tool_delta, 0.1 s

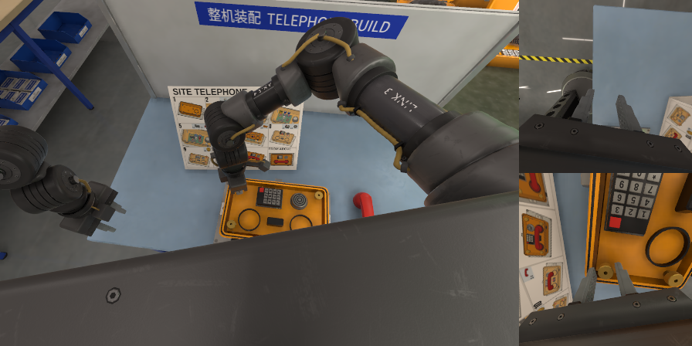R -69 662 286, 0 100 0, 25 0 -97, 34. L -383 587 155, 0 100 0, 28 0 96, 40. Base. Camera 1559, 0 90 45, 100 0 0

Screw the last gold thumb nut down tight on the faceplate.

R500500499500500433500 L500500500 B500500500
